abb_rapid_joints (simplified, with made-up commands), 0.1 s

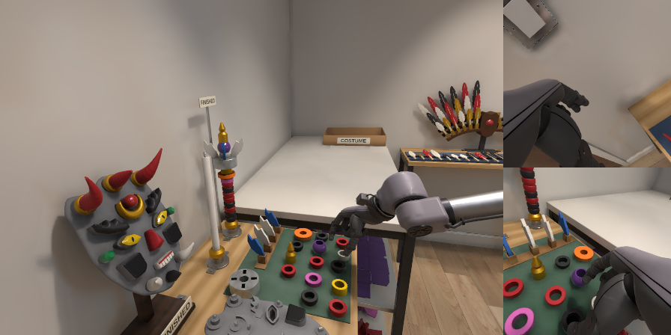R joints -32 16 106 -19 -44 93, 322 -391 74, 34 25 -91, 47 -88 -6, 37, tips 15 10 124, 24 82 126, 5 43 74, -11 40 66, -27 37 60. L joints 25 25 92 25 -80 1, 592 424 282, 0 0 -100, -100 0 0, 96, tips 15 12 123, 26 -105 124, 5 -106 125, -16 -106 122, -40 -102 103. Torso joints 650. Base. Camera 307 264 500, 35 -89 -30, -94 -34 -6
T_ROB_R: MoveAbsJ [-31.7,15.7,106.1,-18.8,-43.9,93.0], v10, fine, tool0;
T_ROB_R: g_MoveTo 37.4;
T_ROB_R: Set_thumb [15.1,10.4,124.2];
T_ROB_R: Set_index [23.7,82.3,125.6];
T_ROB_R: Set_middle [5.0,43.3,74.2];
T_ROB_R: Set_ring [-11.3,40.2,66.2];
T_ROB_R: Set_little [-27.0,37.2,59.7];
T_ROB_L: MoveAbsJ [25.1,25.2,92.2,25.0,-80.1,1.0], v10, fine, tool0;
T_ROB_L: g_MoveTo 96.0;
T_ROB_L: Set_thumb [15.0,12.0,123.1];
T_ROB_L: Set_index [25.9,-105.4,124.4];
T_ROB_L: Set_middle [5.0,-106.2,125.3];
T_ROB_L: Set_ring [-16.1,-106.4,121.7];
T_ROB_L: Set_little [-39.7,-102.0,103.2];
Set_torso [650.1];
Set_base [0.0,0.0,0.0];

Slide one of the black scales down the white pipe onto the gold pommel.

T_ROB_R: MoveAbsJ [-30.7,13.3,99.6,-22.6,-39.2,95.8], v300, fine, tool0;
T_ROB_R: g_MoveTo 37.7;
T_ROB_R: Set_thumb [15.0,10.5,124.2];
T_ROB_R: Set_index [23.9,82.5,125.7];
T_ROB_R: Set_middle [5.0,43.4,74.4];
T_ROB_R: Set_ring [-11.4,40.2,66.3];
T_ROB_R: Set_little [-27.2,37.2,59.0];
T_ROB_L: MoveAbsJ [25.1,25.1,92.2,24.9,-80.1,0.9], v10, fine, tool0;
Set_base [0.1,-0.1,0.0];
